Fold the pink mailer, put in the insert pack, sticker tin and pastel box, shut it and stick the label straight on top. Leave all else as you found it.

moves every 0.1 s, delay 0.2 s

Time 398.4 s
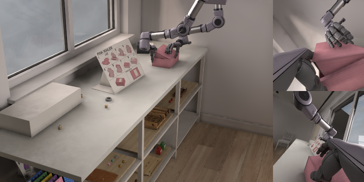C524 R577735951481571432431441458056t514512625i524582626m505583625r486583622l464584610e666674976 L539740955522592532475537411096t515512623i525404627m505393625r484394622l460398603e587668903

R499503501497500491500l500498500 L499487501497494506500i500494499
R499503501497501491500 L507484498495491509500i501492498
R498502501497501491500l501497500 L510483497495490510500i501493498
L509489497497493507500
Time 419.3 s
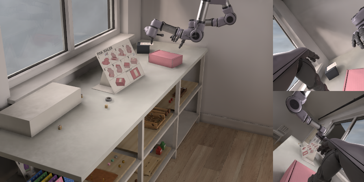C524 R586717968446570452449428453077t515500625i525593626m505592625r485593622l462594607e693668984 L534696952499579561501561421096t515509624i526396625m505396626r484396622l461402605e608675879

R491497509499512502500t500504500i499494500m500495500r500495500l501495501 L506465474497510500500m500498500
R491497509499512503500t500503500i500496500m500495500r500495500l501495501 L504477483m500499500r500499500
R491497509498512503500t500504500i500495500m500495500r500495500l501495500 L501491494
R492497510498512503500t500507500i500496500m500495500r500495500l501496500 L501500500501501499500
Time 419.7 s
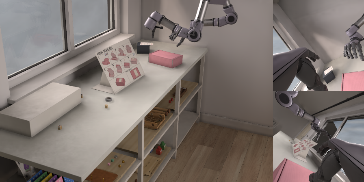C524 R581715973435566462444425465064t515507625i524586626m505585625r486586622l464586610e695667983 L536680940506582556490557418096t515513623i526398626m505393625r484394622l460398603e601671865

R492496509498512502500t500509500i500495500m500495500r500495500l501495500
R491496508498512502500t500508500i500495500m500495500r500495500l501496500
R491497508499511502500t500503500i500495500m500495500r500495500l501496500
R495499506500507502500t500502500i500495500m500496500r500495500l501496500
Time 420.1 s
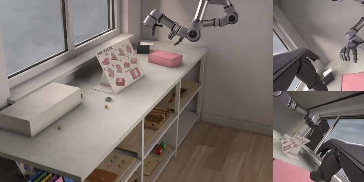C524 R578713977429563470442423476051t515515625i524581626m505580626r486581622l465581610e695666981 L536680940507582557489558419096t515513623i526398626m505394625r484394622l460398603e601671865

R498499502500503501500t500508498i500495499m500497499
Rt501518496i499491498m500495498
Rt500501500i500499500m500499500
Rt500493501i500502501m500501501 B501500499
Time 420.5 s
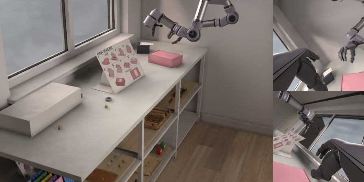C524 R576713979425562476441421481038t515522624i523574625m505575625r487575622l466576610e696666980 L536680940507582557489558419096t515513623i526398626m505394625r484394622l460398603e601671865

B507499494
B518496484
Ri500501500m500501500 B532492471
B545489460
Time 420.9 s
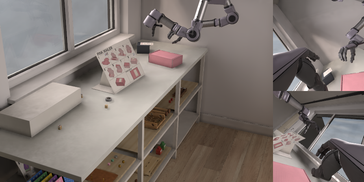C524 R575713981425562477441421482040t515519624i523574625m505574625r487575622l466576610e694666981 L534680943509582557488558419096t515513623i526398626m505394625r484394622l460398603e597671867

B555486451
B561485446
B563484444
B562484445
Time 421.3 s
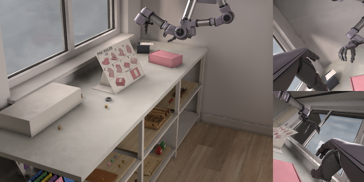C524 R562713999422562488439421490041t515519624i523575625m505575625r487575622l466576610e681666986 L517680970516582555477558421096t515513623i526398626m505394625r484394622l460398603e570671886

B558485448
B551487454
B542489462
B530493474
